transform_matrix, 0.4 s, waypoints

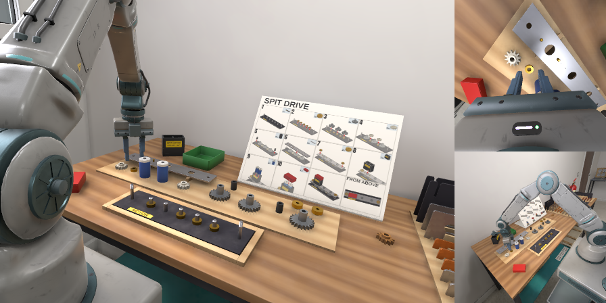R 541 279 905, 0 0 -100, 77 -64 1, 33. Base. Camera -69 -311 1220, 87 38 -32, 43 -90 9
matrix: 0.643 0.766 0.005 0.541 0.766 -0.643 -0.002 0.279 0.002 0.005 -1.000 0.905; gripper: 0.033
base: 0.000 0.000 0.000

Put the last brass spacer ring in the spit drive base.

matrix: 0.645 0.764 0.007 0.536 0.764 -0.645 -0.001 0.279 0.004 0.006 -1.000 0.870
